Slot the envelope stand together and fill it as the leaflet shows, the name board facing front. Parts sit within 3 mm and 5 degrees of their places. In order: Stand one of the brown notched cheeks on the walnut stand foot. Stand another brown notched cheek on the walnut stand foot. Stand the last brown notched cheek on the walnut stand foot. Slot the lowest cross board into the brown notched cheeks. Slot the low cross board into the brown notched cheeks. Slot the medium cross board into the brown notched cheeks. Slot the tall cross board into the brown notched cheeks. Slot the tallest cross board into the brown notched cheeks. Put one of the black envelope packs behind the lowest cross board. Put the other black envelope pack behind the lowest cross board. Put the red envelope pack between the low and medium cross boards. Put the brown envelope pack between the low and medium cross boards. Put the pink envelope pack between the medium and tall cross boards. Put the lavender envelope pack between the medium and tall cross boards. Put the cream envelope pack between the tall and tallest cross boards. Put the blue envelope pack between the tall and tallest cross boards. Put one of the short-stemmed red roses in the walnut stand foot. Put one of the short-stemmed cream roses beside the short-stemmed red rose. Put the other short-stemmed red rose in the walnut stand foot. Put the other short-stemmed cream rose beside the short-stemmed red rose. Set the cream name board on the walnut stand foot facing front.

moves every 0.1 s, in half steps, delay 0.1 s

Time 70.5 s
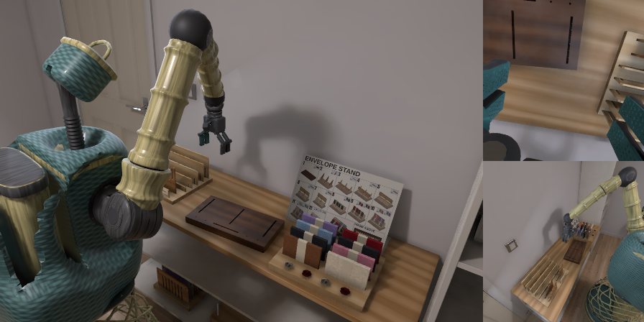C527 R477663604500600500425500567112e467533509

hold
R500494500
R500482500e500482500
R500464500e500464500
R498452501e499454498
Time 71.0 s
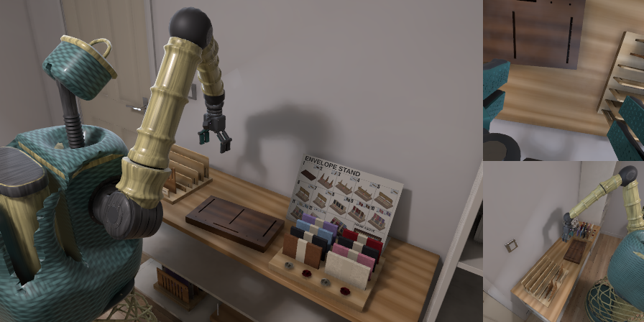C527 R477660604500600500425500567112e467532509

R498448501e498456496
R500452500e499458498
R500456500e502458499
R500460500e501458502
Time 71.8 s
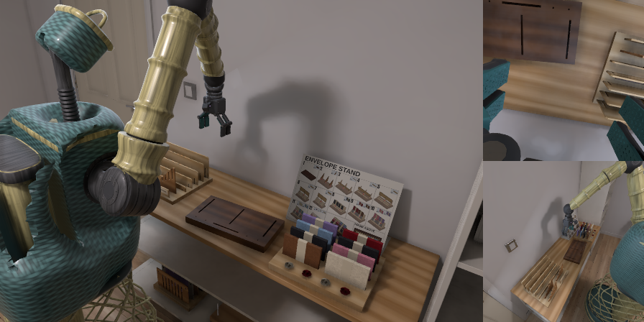C527 R477643604500600500425500567112e467513509

hold
hold
R497498499
B498500502
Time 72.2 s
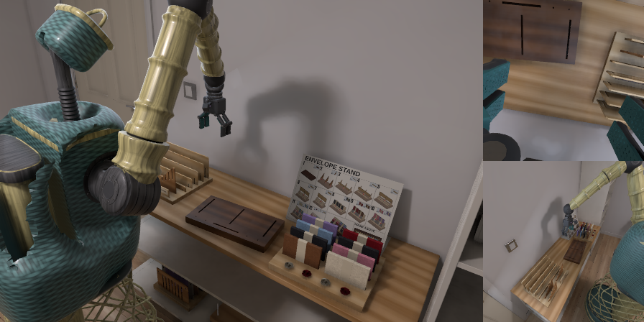C527 R477643604500600500425500567112e467513509

B489500509
B475500522
B462499534
R489494497 B451498544
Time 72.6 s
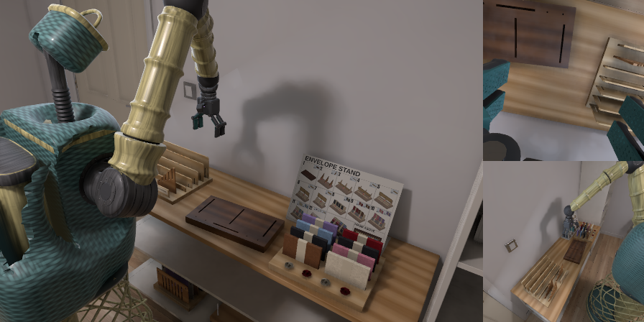C527 R468644603499600499423500563112e463513508

B445497549
B444497550
B447498545
B455498537
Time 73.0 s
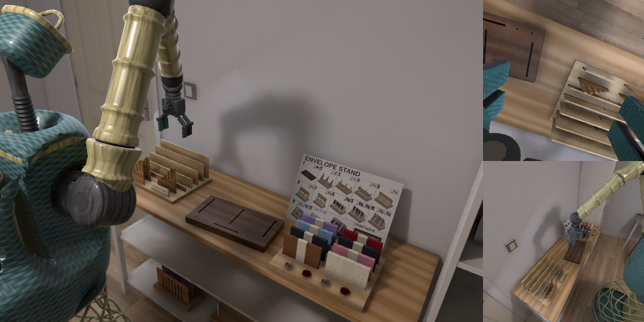C527 R433643596500600499414500551112e444513503

B467499527
R505502504 B482500513
hold
R506502503
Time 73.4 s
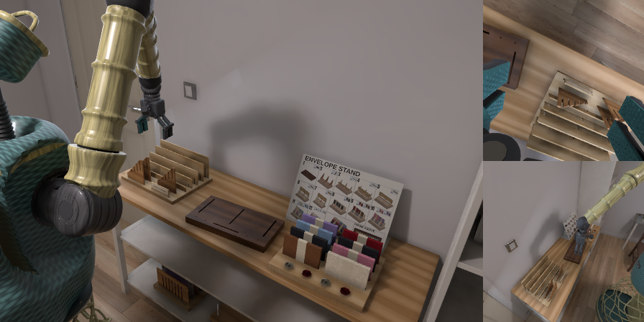C527 R418643590500600500411500546112e433513497

hold
hold
hold
hold
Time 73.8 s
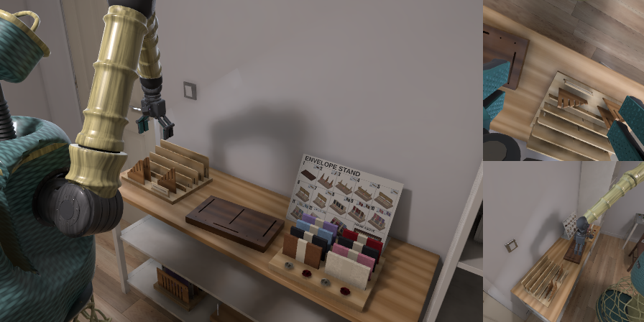C527 R419643590500600500411500546112e433513496

R496506509500494500497
R485510519500488500489
R473518533500478500500
R466528546500470500480
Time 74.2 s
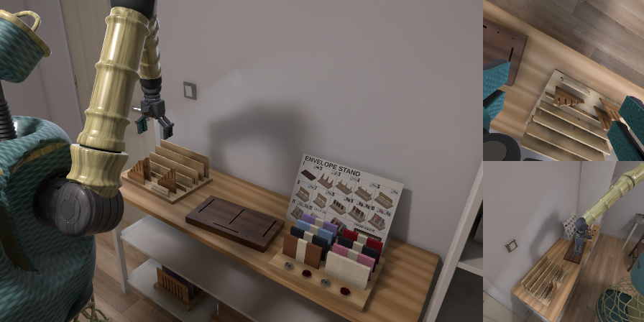C527 R417644593500600500408500540112e433514499

R463534552500464500500
R459534554500462500471
R459532554501464502500
R459532554501464502487
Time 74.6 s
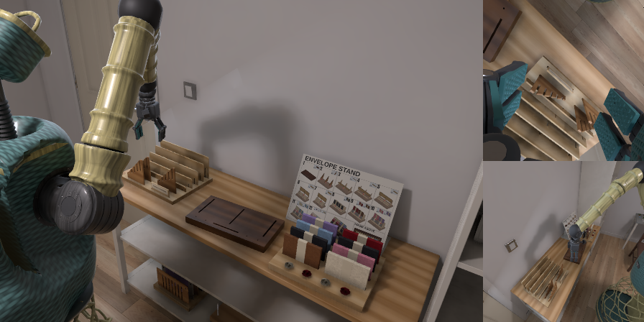C527 R409651605500600499401500514083e434522511

R462534555502462499500
R459534554502462499490
R459532554503464501500e504550553
R459532554501464502491
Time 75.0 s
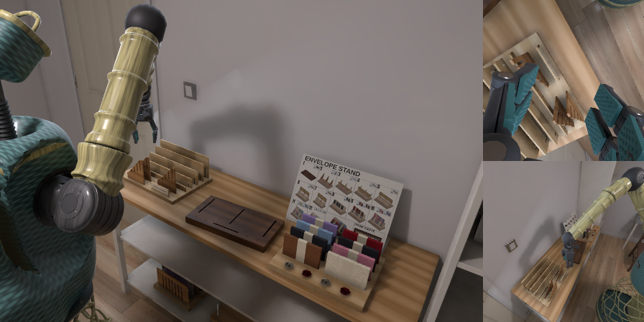C527 R400658617500600499401500486065e433531523

R462532555501464502500
R460532556503464501491
R459532554502462499500
R458532553502462499490
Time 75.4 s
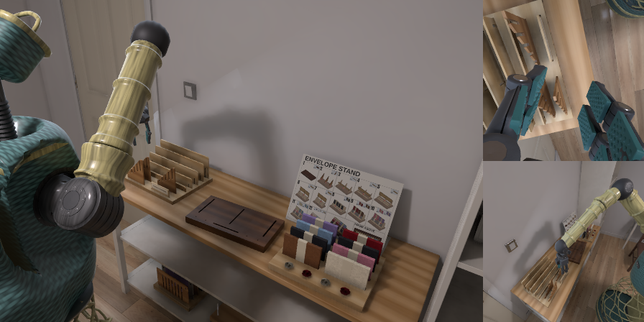C527 R392665629500600499408500460048e433543534

R461532553503464501500
R459532554501464502491
R460532556501464502500
R461534553502464499493
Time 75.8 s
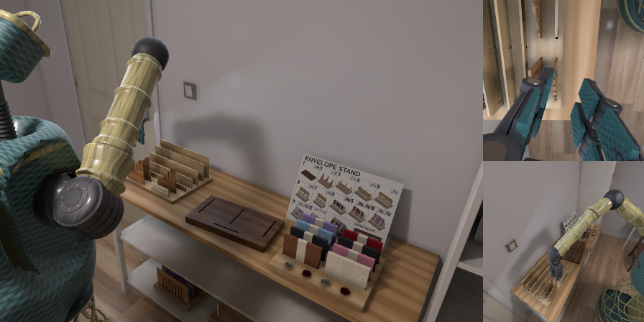C527 R384672641500600499423499436030e430556545

R466538546502468499500e484564538
R472540536503474501500
R486536521503486501500
R495526507
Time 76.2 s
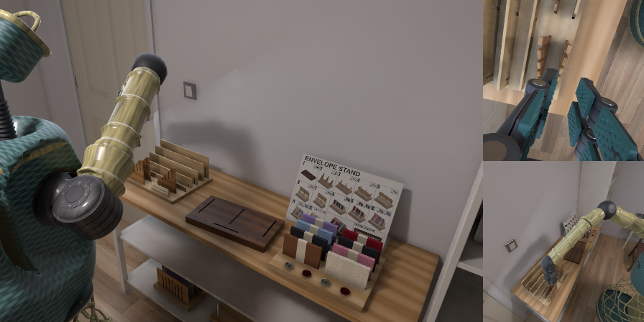C527 R377680650500600499439499421024e426570553

R497512499
R499504498
R500500500500500500500
hold
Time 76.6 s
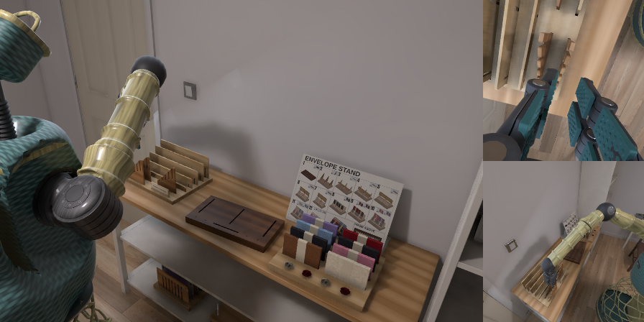C527 R377683650500600500439500421024e425573555

hold
hold
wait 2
R501498497
hold
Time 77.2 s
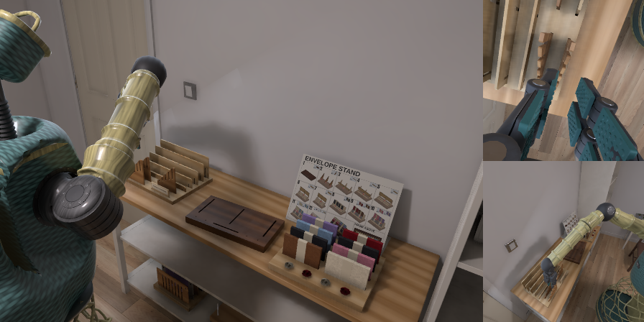C527 R377683650500600500439500421024e425573555

hold
hold
R500512500
R503528501
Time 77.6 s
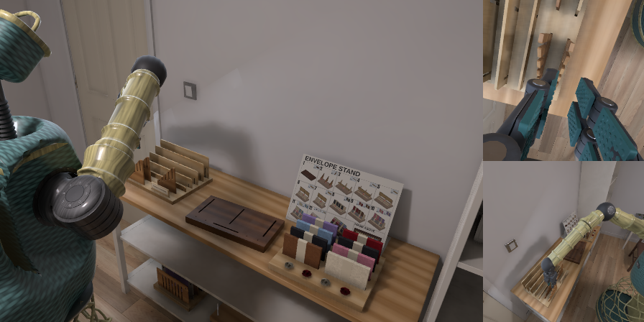C527 R377683650500600500439500421024e425572554

R503550501
R504566500
R502572499
R500570500
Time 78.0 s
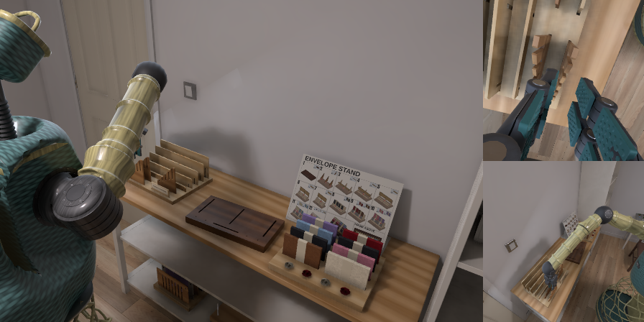C527 R378695650500600499439499421024e425578557

R500568500e499542514
R499566498e501544515
R502560499e498538513
R500552500e496532509
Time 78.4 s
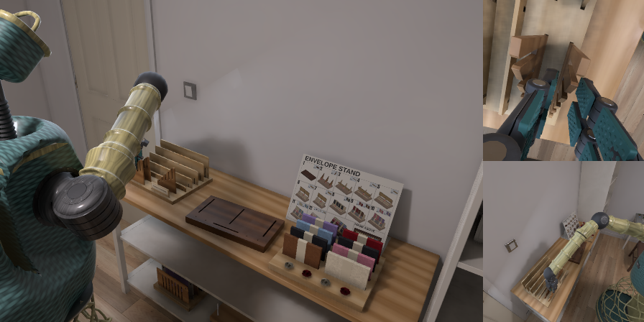C527 R378709650500600499439499421024e424587560

R500536500e501524506
R499522498e509520504
R499510498
hold
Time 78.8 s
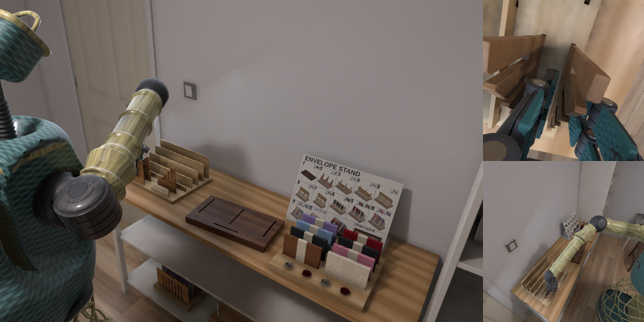C527 R378717650500600500439500421024e425593562

hold
R500500500500500500476
hold
hold
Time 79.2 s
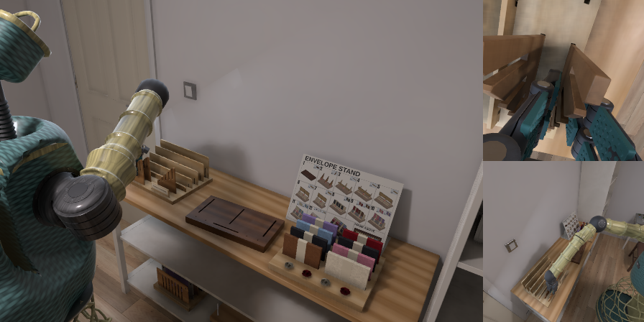C527 R378717650500600500439500421007e425594562

hold
R500498500
R500488500
R500478500
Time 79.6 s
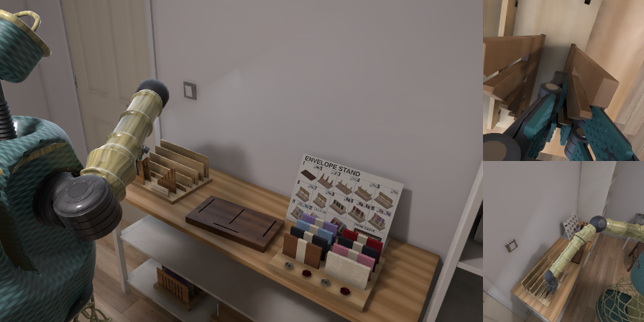C527 R378717650500600500439500421006e425594562

R500464500
R500456500
R500460500
R499472498
